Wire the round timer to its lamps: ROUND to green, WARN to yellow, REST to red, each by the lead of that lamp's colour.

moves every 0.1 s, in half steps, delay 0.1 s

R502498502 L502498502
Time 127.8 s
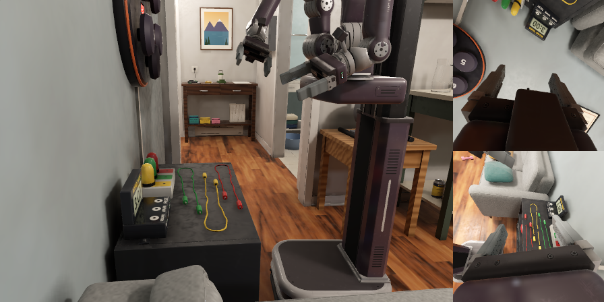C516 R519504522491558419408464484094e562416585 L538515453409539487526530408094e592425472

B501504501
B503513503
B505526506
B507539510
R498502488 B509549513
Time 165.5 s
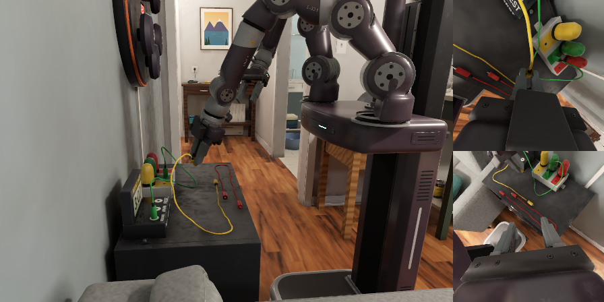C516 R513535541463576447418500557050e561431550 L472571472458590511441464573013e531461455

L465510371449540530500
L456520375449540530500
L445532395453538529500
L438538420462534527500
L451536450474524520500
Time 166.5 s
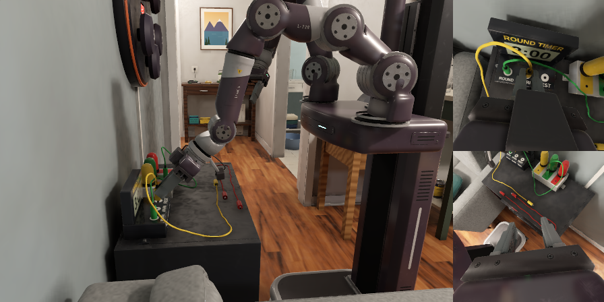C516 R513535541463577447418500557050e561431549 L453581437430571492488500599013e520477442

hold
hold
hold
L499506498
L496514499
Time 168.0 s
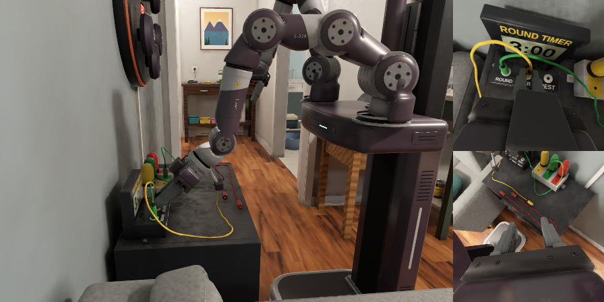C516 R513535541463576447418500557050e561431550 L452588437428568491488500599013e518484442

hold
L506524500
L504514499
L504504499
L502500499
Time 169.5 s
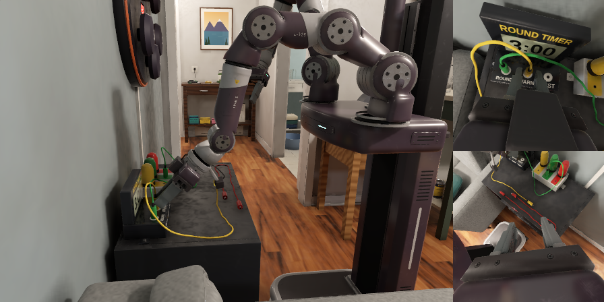C516 R513535541463577447418500557050e561431549 L455586438431572492488499599027e519480442

L570454547521476475500
L579452568531464469500
L572462581540458467500
L560474586546456467523
L552482588548456467500
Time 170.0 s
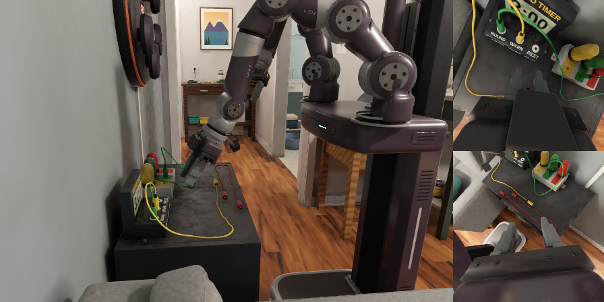C516 R513535541463577447418500557050e561431550 L472576456454589498455478587034e529463451

L545488588550456468500
L538492584550458468500
L534496583550460466500
L529500580550460466500
L525506577550460466500
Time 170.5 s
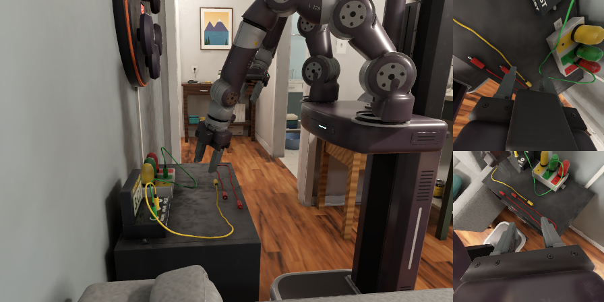C516 R513535541463577447418500557050e561431549 L482575478477594526419467549050e531462454

L524512574550462466500
L521518570548462465500
L518524565546462465500
L514532555546462465500
L510540542542462465500
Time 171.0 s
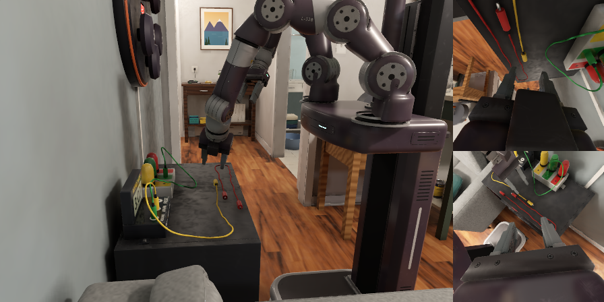C516 R513535541463577447418500557050e561431549 L487581496491581559401485506050e525474455

L506538526534468472500
L503530511521480483500
L503520503510490492500
L502508501
hold
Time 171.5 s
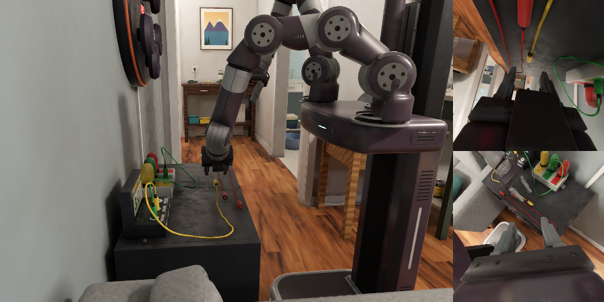C516 R513535541463577447418500557050e561431549 L487588500492571570401500488050e521485453

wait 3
L501504504500500500471
L501512511
L499526518
L500538523
L499538518502500501500
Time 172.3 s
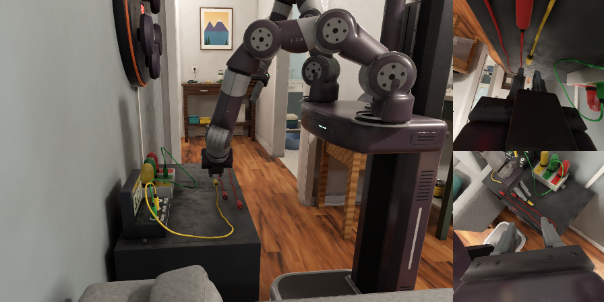C516 R513535541463577447418500557050e561431549 L487593503492571570401500488021e520491456

L499530510
L501520502
L502512499
hold
hold
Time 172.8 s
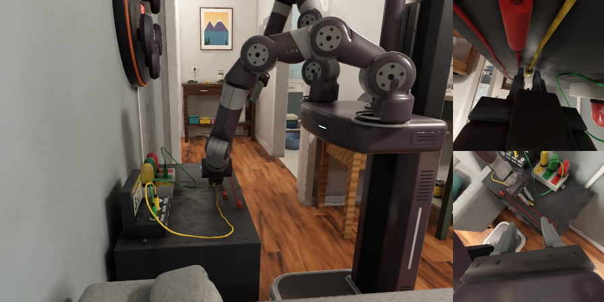C516 R513535541463577447418500557050e561431549 L487599505492570571401500489021e519496457

L502500501500500500490
hold
hold
hold
hold
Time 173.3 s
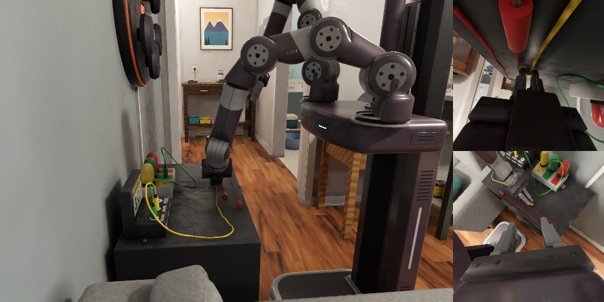C516 R513535541463577447418500557050e561431550 L487599505492570571401500488014e519496457

hold
L501480498497504505493
L501462496491510512493
L500446494479524525493
L498436491470536538500
L493434486464540542500
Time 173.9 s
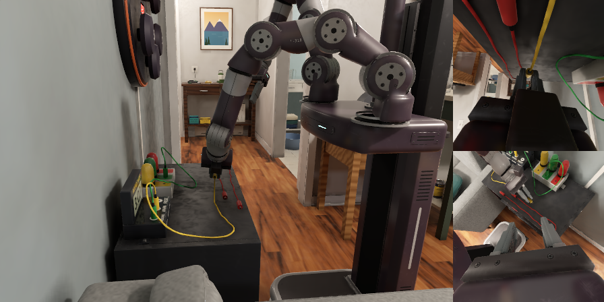C516 R513535541463577447418500557050e561431550 L486589504489578561402482505013e524483459

L488438482462540544500
L481444477459540545500
L473450468459538545500
L466458464460536543500
L457464460458536543500
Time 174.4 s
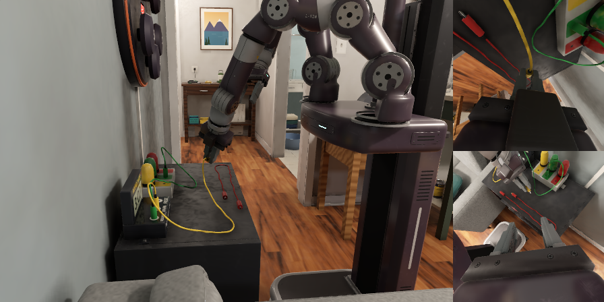C516 R513535541463577447418500557050e561431550 L480575498472588537425456549013e533467462

L451478458454534540500
L445488457453532537500
L441500458454532535500
L438510459450532534500
L435520464448532534500
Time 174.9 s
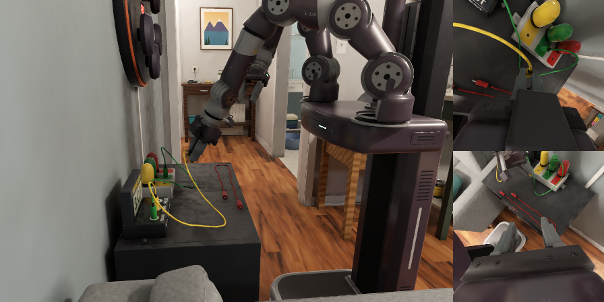C516 R513535541463577447418500557050e561431549 L466573487450586512459465584013e531467465

L435526471448532534500
L440530476451530531500
L449530481456526526500
L464524488468518519500
L477516494482510512500
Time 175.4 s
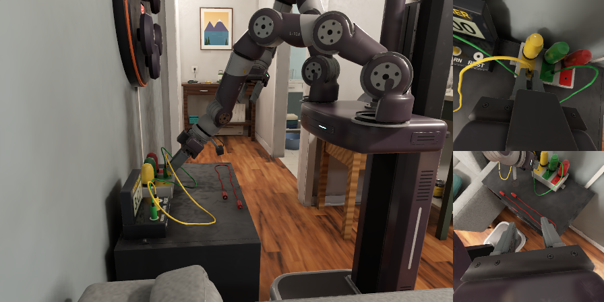C516 R513535541463577447418500557050e561431549 L451581481432573493487497599013e525481470

L488506497
hold
hold
hold
hold
L498510499499500502500
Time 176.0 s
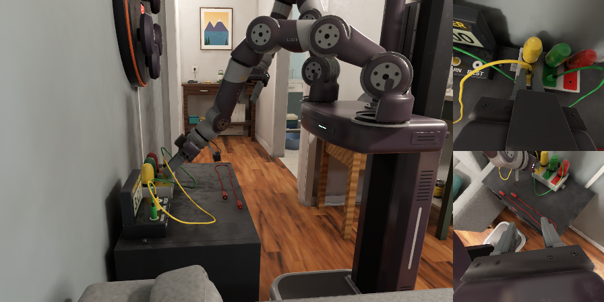C516 R513535541463577447418500557050e561431549 L449582481430571492488499599013e524483471

L494520498498500501500
L496518499
L500514500
L502512499
L504516499
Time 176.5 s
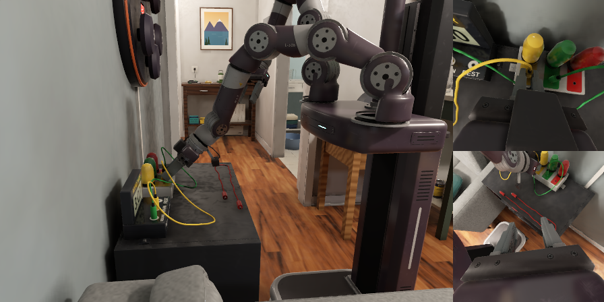C516 R513535541463576447418500557050e561431549 L448586481429570491488500599013e523488471

L504524499
L505526497
L505528497
L505524497
L505526497
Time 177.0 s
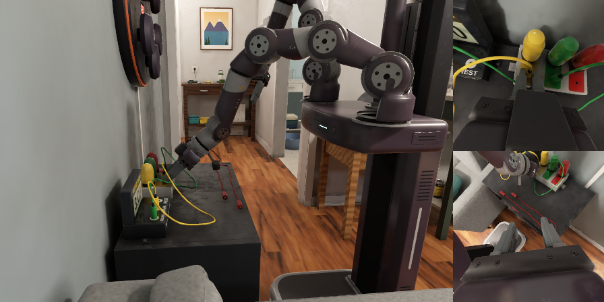C516 R513535541463576447418500557050e561431550 L448588481428568491488500599013e523490472

L505524497
L505514497
L503504497
L502500499
L501498498
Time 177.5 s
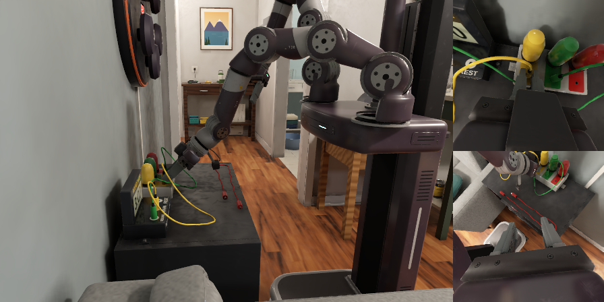C516 R513535541463577447418500557050e561431550 L448588481429570491488500599013e523489472

L501496498
hold
hold
L502496499500500500514
hold
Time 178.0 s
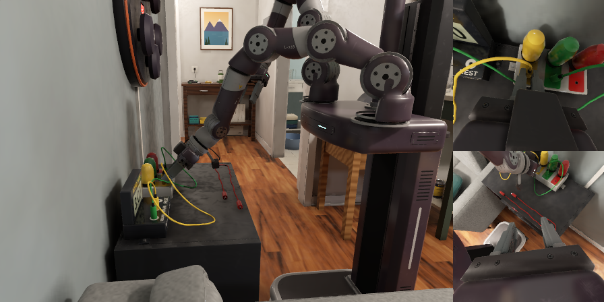C516 R513535541463577447418500557050e561431549 L448588481430571491488500599026e523489471

L502498499
hold
R499500487499496502500 L509494498
R495500470499488504500 L523482498
R487506441499474504500e478508490 L548464490500498500500
R475514405497460505500 L573442474501496498500
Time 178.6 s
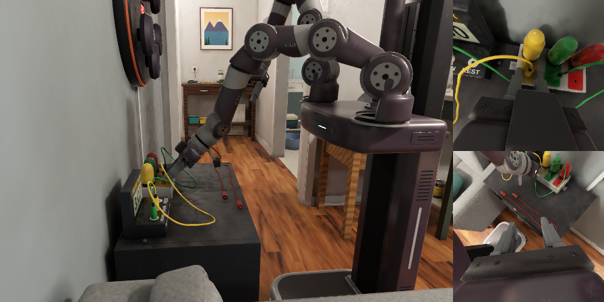C516 R512535537465576445415499552050e558432548 L452585481430571491488500599027e525483471

R470528385495452505500 L586432456
R469540380495452505500 L588432440501498496500
R472554387493456502500 L583438429501496496523
R473564396493460502500 L578440421
R474574402495466503500 L576442416499496496500
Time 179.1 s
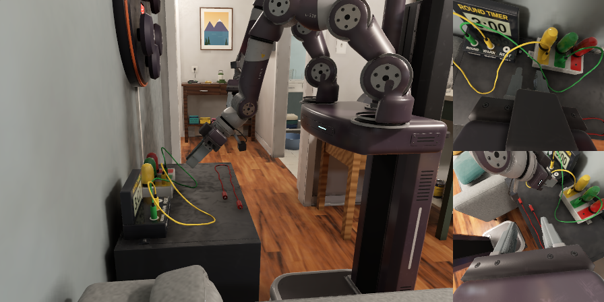C516 R503546507490573432401499513050e534443541 L473568468431572491486499599047e538461462

R476582409495472503500 L574444414499494496500
R478596418496478501500 L573446410
R481604431498484501500 L570448407501496496500
R485608446499488502500 L568448404499496496500
R489604462499494502500 L565450403499494496500
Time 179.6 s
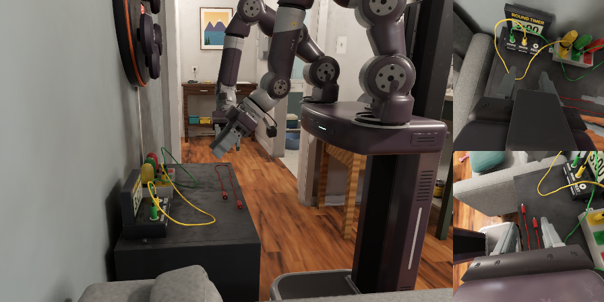C516 R497571485506571430401499490050e512467528 L492554444434574490484499599050e555444445

R493590478500498500500e475590479 L565450401e542474465
R498560491 L563452403501496498500
R500534500500500500500 L560454406501496496500
R500512500 L557456409
L546466425499496498500
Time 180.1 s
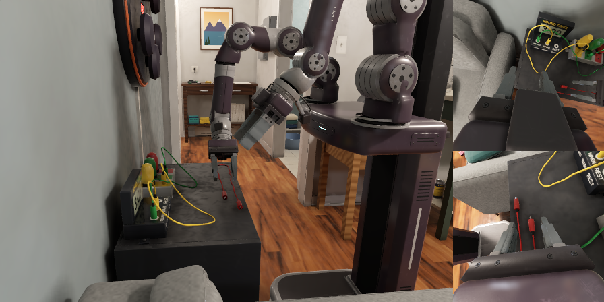C516 R496589481509570430401500487050e507481525 L509541419436576488481499598050e574433433

L531478446499496498500
R499500502 L516486469
L507492487
hold
hold
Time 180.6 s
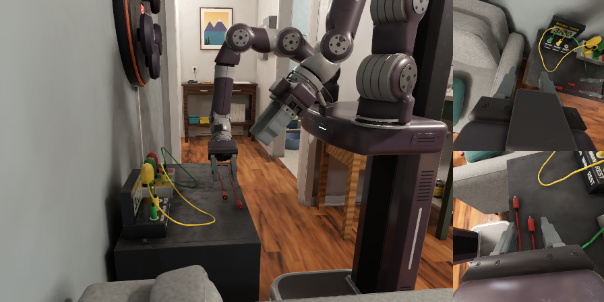C516 R496589481509571430401499487050e507482525 L514537409437576487480500598050e578432433

hold
hold
hold
R501498502 L501498502
hold
hold
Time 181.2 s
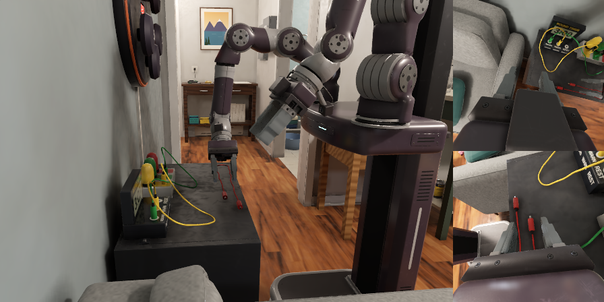C516 R496589481509571430401499487050e507481525 L514537409437576486479500598050e579432433

hold
R501504496500502500471
R500512492
R500526485
R500536484501502498500
R501536488
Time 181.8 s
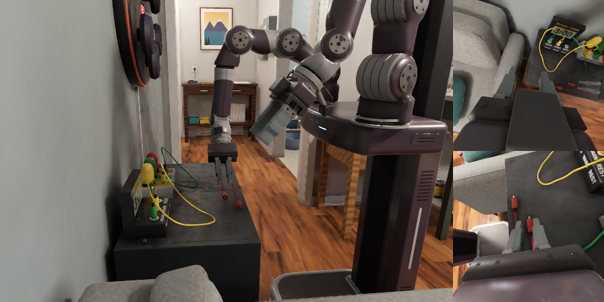C516 R496593478508571430401500488021e506487522 L514537409437576486479500598050e579432433

R502530494
R501520498
R500510500
R502504501
hold
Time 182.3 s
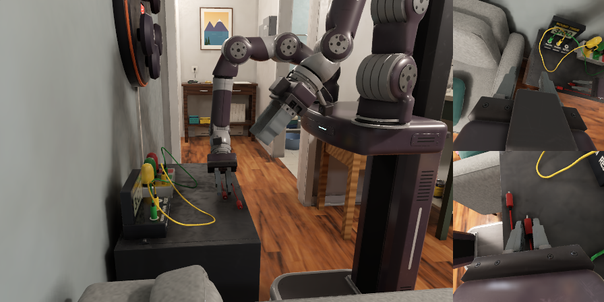C516 R495599477508571430401501489021e505491522 L514537409437576486479500598050e579432433

hold
R502498501500500500490
hold
hold
hold
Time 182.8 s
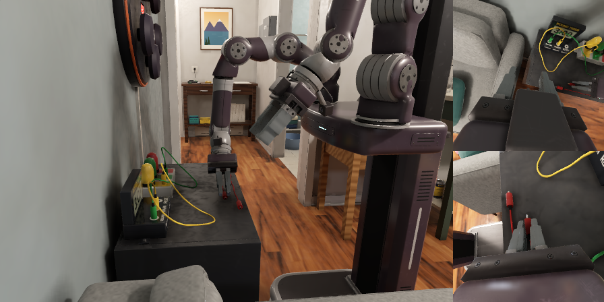C516 R496600477508571430401501489014e505491521 L514537409437576486479500598050e578432433

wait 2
R499480502503496505493
R499460504509488513493
R497444510519474523493
R494436515529460532500
R486438521534452538500
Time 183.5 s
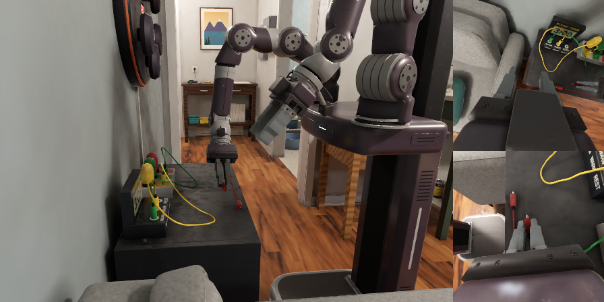C516 R495589479508580441405487471013e510477519 L514537409437576486479500598050e579432433

R480444528535454540500
R472450534536456543500
R467456539536458545500
R459462545536460543500
R454468550538460543500
